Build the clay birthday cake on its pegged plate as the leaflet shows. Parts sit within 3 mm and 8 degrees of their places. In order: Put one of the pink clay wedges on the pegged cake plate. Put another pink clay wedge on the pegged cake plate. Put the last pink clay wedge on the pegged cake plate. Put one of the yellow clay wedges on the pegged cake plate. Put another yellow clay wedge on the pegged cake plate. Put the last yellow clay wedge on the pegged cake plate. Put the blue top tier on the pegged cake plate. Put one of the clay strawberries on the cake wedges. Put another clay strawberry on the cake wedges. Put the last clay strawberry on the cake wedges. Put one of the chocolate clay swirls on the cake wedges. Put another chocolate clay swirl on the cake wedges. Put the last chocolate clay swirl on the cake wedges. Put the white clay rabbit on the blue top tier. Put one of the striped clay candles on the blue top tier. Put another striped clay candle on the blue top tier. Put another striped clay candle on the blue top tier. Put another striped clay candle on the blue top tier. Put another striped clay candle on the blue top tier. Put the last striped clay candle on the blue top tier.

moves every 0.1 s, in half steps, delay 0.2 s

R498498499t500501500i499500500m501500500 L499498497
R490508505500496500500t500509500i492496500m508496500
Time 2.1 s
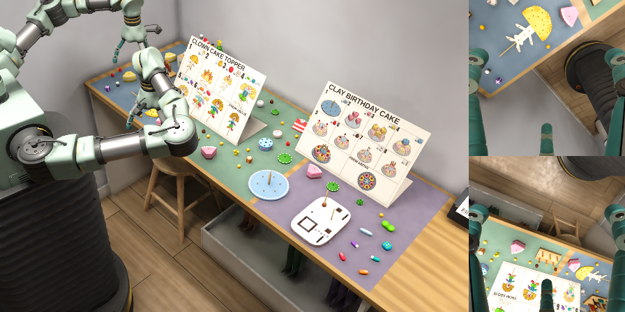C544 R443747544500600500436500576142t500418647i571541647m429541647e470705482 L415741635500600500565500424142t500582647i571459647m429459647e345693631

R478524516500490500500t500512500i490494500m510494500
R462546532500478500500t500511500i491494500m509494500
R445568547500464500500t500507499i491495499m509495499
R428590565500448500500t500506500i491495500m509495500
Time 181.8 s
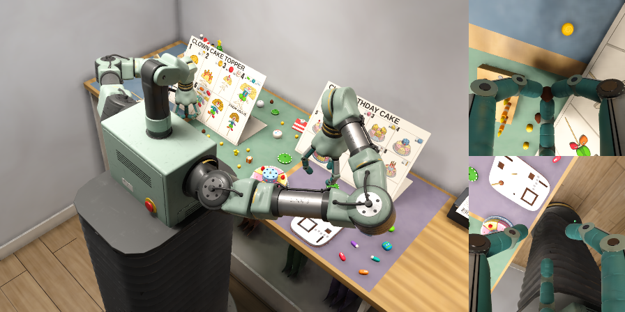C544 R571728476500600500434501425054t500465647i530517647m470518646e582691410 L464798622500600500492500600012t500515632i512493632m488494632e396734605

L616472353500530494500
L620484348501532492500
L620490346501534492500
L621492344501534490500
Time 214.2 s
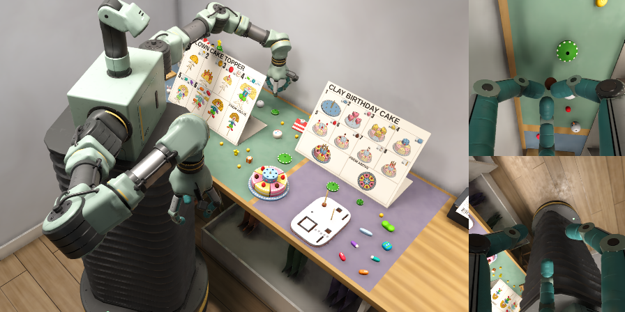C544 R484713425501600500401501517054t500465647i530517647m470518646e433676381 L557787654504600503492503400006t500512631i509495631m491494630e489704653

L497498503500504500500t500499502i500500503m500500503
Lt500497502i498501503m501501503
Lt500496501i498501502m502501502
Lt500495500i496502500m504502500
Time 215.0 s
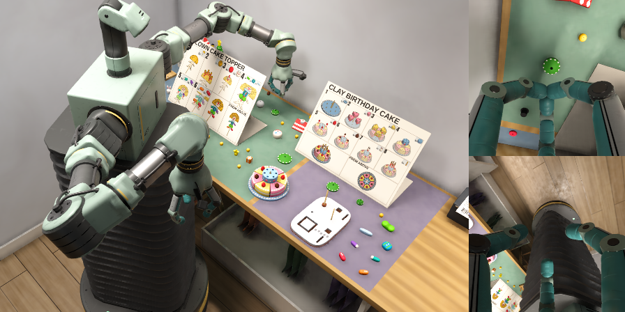C544 R484713425501600500401501517054t500465647i530517647m470518646e432676381 L559785649503600502505502400000t500507634i507496634m493496634e490703652

L511470466501462498500t500509500i508496499m493496499
L517460449499436497500t500514501i512493499m488493500
L521454435497416497500t500511501i511494501
L522462427497402497500t500506500
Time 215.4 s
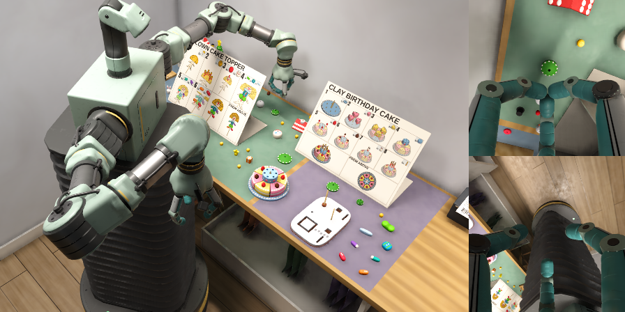C544 R484713425500600500401501517054t500465647i530517647m470518646e433676381 L560782645504600503519502402014t500516633i512493632m487493632e491703651

L519472424497396497500
L514490427497394497500i501499500
L508508431497394497500e532504479
L503526440497394497500e530506478
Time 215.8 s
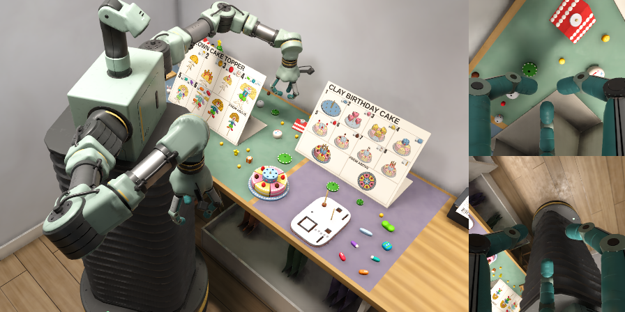C544 R484713425501600500401501517054t500465647i530517647m470518646e433676381 L564778634504600503565500424027t500522633i519490633m481489633e495702649

L499538447495394496500e528512480
L495550463495392496500e520522483
L495554477495392496500
L495554503495392496500
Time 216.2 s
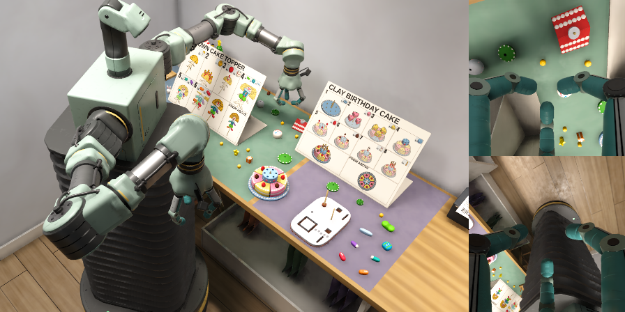C544 R484713425501600500401501517054t500465647i530517647m470518646e432676381 L564783626504600503595497468028t500522633i519489633m481489633e498703646

L496548526497392497500
L495538547497392495500
L495524561497392495500
L492508569497394495500
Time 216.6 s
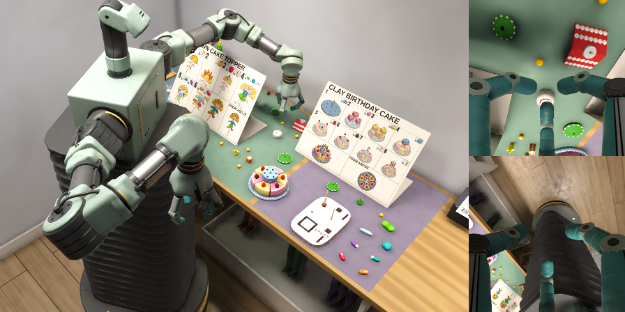C544 R484713425501600500401501517054t500465647i530517647m470518646e432676381 L564791628503600504597496523028t500522633i519489633m481489633e499707646

L490496575496394494500
L489484578497396495500
L487474578497402495500
L485470571497416497500
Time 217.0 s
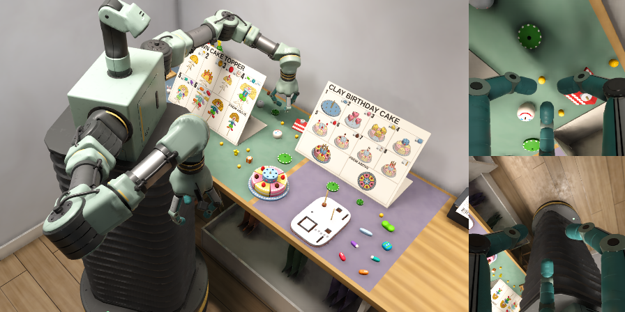C544 R484713425501600500401501517054t500465647i530517647m470518646e432676381 L563792639504600504571495570028t500522633i519489633m481489633e495709648

L485470558497436497500
L489478539499460497500
hold
hold
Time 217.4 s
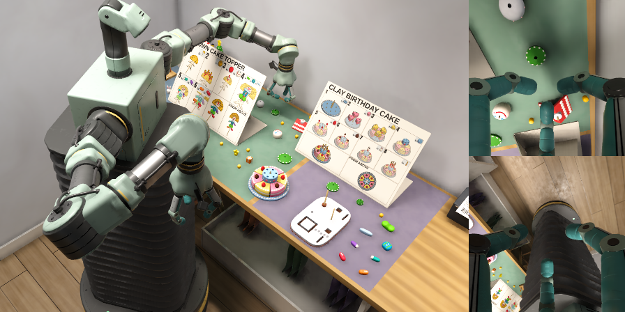C544 R484713425501600500401501517054t500465647i530517647m470518646e432676381 L561788648504600504540495592028t500522633i519489633m481489633e491708651

L497494501
hold
hold
L488496511500492500500
L477498524501482498500
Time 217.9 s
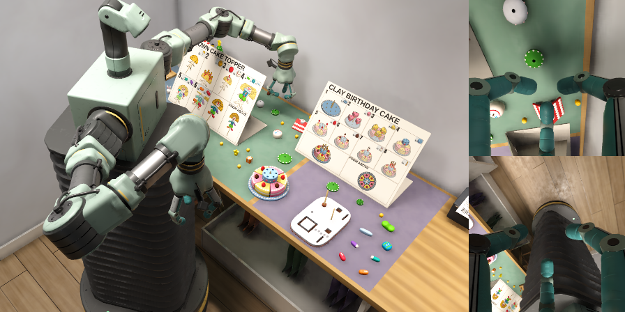C544 R484713425500600500401500517054t500465647i530517647m470518646e433676381 L561787649504600504536495593028t500522633i519489633m481489633e491708651

L462498544502466494500
L451498560503450492500
L440498573504434489500
L434496579502424486500
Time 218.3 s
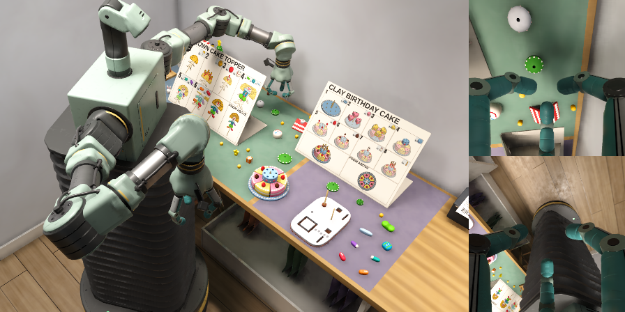C544 R484713425500600500401500517054t500465647i530517647m470518646e433676381 L557787654505600506524493597028t500522633i519489633m481489633e487707654

L437496576502426486500
L441496569502436488500
L454496556501452490500
L462498544500466494500
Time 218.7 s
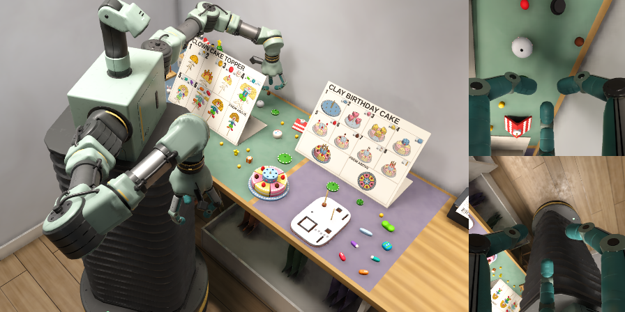C544 R484713425501600500401501517054t500465647i530517647m470518646e433676381 L548787666509599510487492599028t500522633i519489633m481489633e476706659

L476498528499480496500
hold
hold
hold
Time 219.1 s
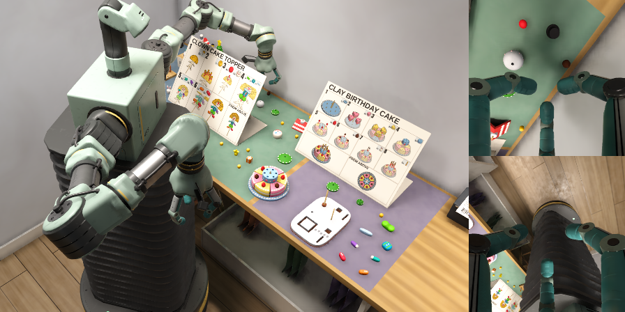C544 R484713425501600500401501517054t500465647i530517647m470518646e433676381 L544788672511599511472492596028t500522633i519489633m481489633e472705660

hold
Li501500500
Lt500507506i506496506m494496506
Lt500525514i522487514m478487514
Lt500543515i537479515m463479515
Lt500546507i543476507m458476507
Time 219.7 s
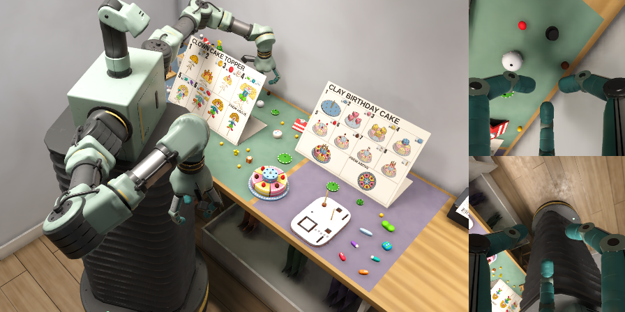C544 R484713425500600500401501517054t500465647i530517647m470518646e433676381 L544788672511599511472492596046t500532641i527484640m473484640e471705660

Lt500531500i528484501m472484501
Lt500518497i516490497m484490497
Lm493496498
hold
